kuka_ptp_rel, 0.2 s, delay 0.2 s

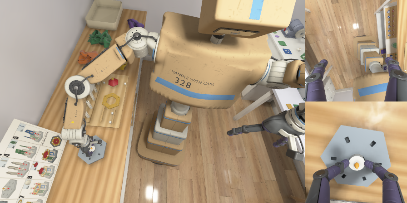R joints 66 44 -112 55 -48 6 90, 383 -472 35, 0 0 -100, 96 28 1, 32, tips 0 -23 146, 0 26 146. L joints 147 23 -103 110 -83 52 -96, 294 183 533, 0 0 -100, 0 -100 0, 126, tips 0 75 146, 0 -74 147. Torso joints 660. Base. Camera 506 -143 972, -50 -4 -86, -23 97 8

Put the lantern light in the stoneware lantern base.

R: GRIP(30.8)
R: SET_thumb({thumb_x 0.0, thumb_y -7.7, thumb_z 1.9})
R: SET_index({index_x 0.0, index_y 11.9, index_z 2.7})
